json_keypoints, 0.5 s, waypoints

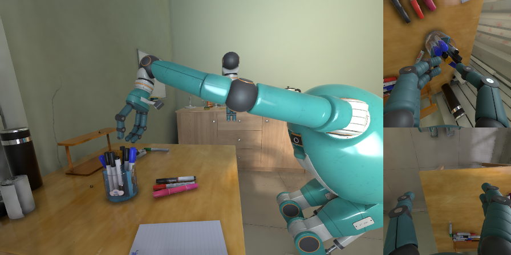R 437 37 183, -1 0 -100, 0 100 0, 126, tips 0 -75 146, 12 74 147, -12 74 147. L 748 381 177, 23 41 -88, 9 89 44, 28, tips 0 26 145, 12 -19 147, -12 -19 146. Camera 444 833 303, 22 -95 -21, -98 -21 -5
{"right": {"points": [438.3, 36.7, 303.4, 436.8, -35.9, 183.2, 437.2, 110.2, 183.7], "thumb": [0.0, -74.9, 145.6], "index": [11.5, 73.6, 146.7], "middle": [-11.5, 73.6, 146.7]}, "left": {"points": [719.9, 331.2, 282.2, 749.9, 402.1, 187.1, 745.5, 359.5, 165.9], "thumb": [0.0, 25.8, 145.1], "index": [11.5, -19.1, 146.5], "middle": [-11.5, -19.2, 146.4]}}

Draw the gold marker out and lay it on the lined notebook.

{"right": {"points": [436.6, 36.2, 304.2, 436.3, -36.7, 184.1, 436.7, 109.4, 184.2]}, "left": {"points": [721.0, 368.0, 283.5, 741.5, 409.7, 170.8, 765.3, 374.8, 170.2], "thumb": [0.0, 21.2, 145.7], "index": [11.5, -20.9, 146.9], "middle": [-11.5, -20.2, 146.9]}}
